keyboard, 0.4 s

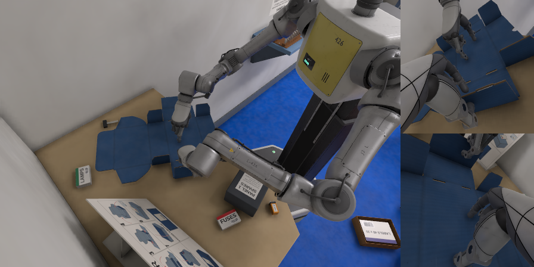R -44 796 666, 0 100 0, -35 0 -94, 51, tips 11 5 134, 17 97 135, 7 47 80, -11 44 71. L -5 755 462, -1 100 1, 44 1 -90, 11, tips 16 -30 121, 19 -67 121, 7 -48 71, -11 -45 63. Base. Camera 814, 3 77 64, 100 -4 0

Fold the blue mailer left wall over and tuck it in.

R> x15 L> d2 f4 k9 e3 l4 x11 thumb 0 -3 0 index 0 2 0 middle 0 -1 -3 ring 0 -1 -3
